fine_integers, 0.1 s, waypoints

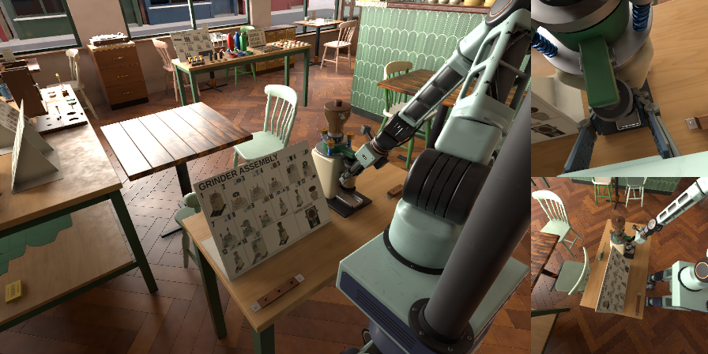R 423 -260 120, 50 1 -87, 1 -100 -1, 46. Base. Camera -136 486 734, 68 -46 -57, -58 -82 -3
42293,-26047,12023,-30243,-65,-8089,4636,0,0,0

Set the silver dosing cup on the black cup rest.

42123,-25942,11630,-30239,-67,-8091,3679,36,-91,8
